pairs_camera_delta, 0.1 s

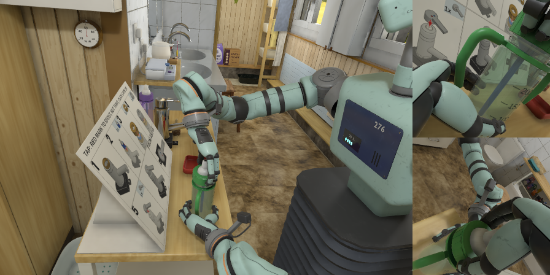R -1 87 628, -9 87 48, 39 47 -79, 50, tips 12 8 105, 17 70 105, 3 70 105. L -11 181 671, 11 -25 96, 99 13 -7, 51, tips 13 -9 104, 18 -73 105, 4 -73 105. Base. Camera 521, 7 -87 -48

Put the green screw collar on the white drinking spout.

R: position x=+0 y=+1 z=+0 rotation rx=-0.1 ry=+2.2 rz=+1.2 grip=-15 thumb thumb_x=+1 thumb_y=+26 thumb_z=-4 index index_x=-1 index_y=-16 index_z=-2 middle middle_x=+0 middle_y=-11 middle_z=-2 | L: position x=+0 y=+0 z=+0 rotation rx=-0.1 ry=+0.0 rz=+0.0 grip=-14 thumb thumb_x=+0 thumb_y=-27 thumb_z=-6 index index_x=-1 index_y=+18 index_z=-2 middle middle_x=+0 middle_y=+10 middle_z=-2 | base forward=+0 left=+0 turn_left=+0.0
